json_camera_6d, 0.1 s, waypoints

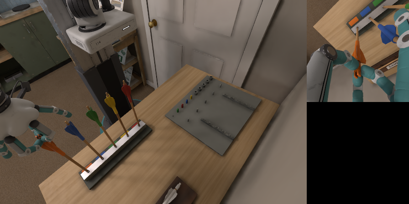R -314 106 443, 12 64 76, 69 50 -53, 8, tips 0 -11 132, 89 -29 145, 7 9 132, -8 10 132, -89 -29 145. Base. Camera 718, -11 -64 -76
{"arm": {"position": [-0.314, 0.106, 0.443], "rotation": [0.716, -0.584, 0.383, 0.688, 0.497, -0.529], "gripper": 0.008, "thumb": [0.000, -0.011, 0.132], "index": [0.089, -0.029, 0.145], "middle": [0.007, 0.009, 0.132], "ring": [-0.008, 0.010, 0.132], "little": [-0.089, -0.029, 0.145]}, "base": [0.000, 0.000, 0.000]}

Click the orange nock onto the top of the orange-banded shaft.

{"arm": {"position": [-0.314, 0.107, 0.445], "rotation": [0.712, -0.585, 0.388, 0.692, 0.493, -0.527], "gripper": 0.011, "thumb": [0.000, -0.013, 0.132], "index": [0.090, -0.029, 0.145], "middle": [0.008, 0.011, 0.133], "ring": [-0.009, 0.012, 0.132], "little": [-0.089, -0.029, 0.145]}, "base": [0.000, -0.001, 0.000]}
